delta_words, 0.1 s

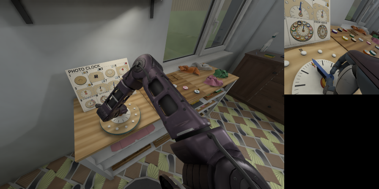R -145 506 383, -19 96 22, 61 -7 79, 5, tips 14 26 90, 15 49 92, 6 38 53, -8 36 47, -18 35 42. Base. Camera 555, 0 67 74, 100 0 0

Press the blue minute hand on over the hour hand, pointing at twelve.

R down 1 close 5t501509495i502492495m500500500r500499500l500500500 B500500500
